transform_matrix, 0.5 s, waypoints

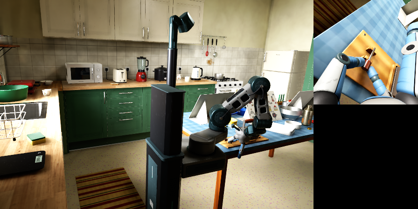R 443 188 37, -2 77 -64, 100 3 0, 12, tips 0 -16 156, 117 0 144, 0 16 156, -117 0 144. Base. Camera -586 -913 633, 37 90 -24, 93 -37 3
matrix: -0.019 1.000 -0.023 0.443 0.642 0.030 0.766 0.188 0.767 0.000 -0.642 0.037; gripper: 0.012; thumb: 0.000 -0.016 0.156; index: 0.117 0.000 0.144; middle: 0.000 0.016 0.156; ring: -0.117 0.000 0.144
base: 0.000 0.000 0.000

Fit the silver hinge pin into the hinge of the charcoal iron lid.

matrix: -0.019 1.000 -0.021 0.479 0.640 0.029 0.768 0.135 0.768 0.001 -0.640 0.082; gripper: 0.000; thumb: 0.000 -0.004 0.150; index: 0.105 0.000 0.153; middle: 0.000 -0.003 0.146; ring: -0.105 0.000 0.153
